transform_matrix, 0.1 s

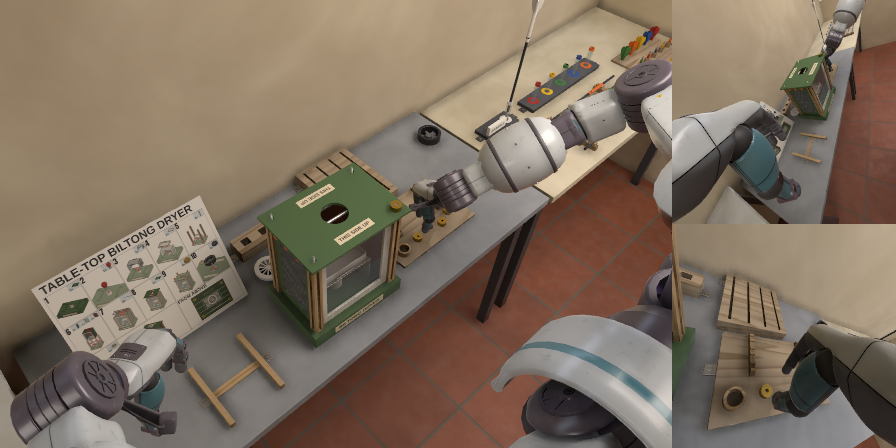R 654 -295 56, -1 -1 -100, 86 -50 -1, 20, tips 21 30 153, 22 87 155, 9 54 93. L 458 520 439, 0 0 -100, -70 71 0, 77, tips 21 -9 154, 30 -106 155, 6 -107 154. Base. Camera 11 572 1241, 50 -43 -75, -65 -76 0
right matrix: 0.504 0.864 -0.009 0.654 0.864 -0.504 -0.006 -0.295 -0.010 -0.005 -1.000 0.056; gripper: 0.020; thumb: 0.021 0.030 0.153; index: 0.022 0.087 0.155; middle: 0.009 0.054 0.093
left matrix: -0.712 -0.702 0.000 0.458 -0.702 0.712 0.001 0.520 -0.001 0.001 -1.000 0.439; gripper: 0.077; thumb: 0.021 -0.009 0.154; index: 0.030 -0.106 0.155; middle: 0.006 -0.107 0.154
base: 0.000 0.000 0.000

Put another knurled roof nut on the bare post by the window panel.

right matrix: 0.504 0.864 -0.009 0.655 0.864 -0.504 -0.006 -0.294 -0.009 -0.005 -1.000 0.049; gripper: 0.021; thumb: 0.022 0.031 0.153
left matrix: -0.712 -0.702 0.000 0.457 -0.702 0.712 0.001 0.520 -0.001 0.001 -1.000 0.439
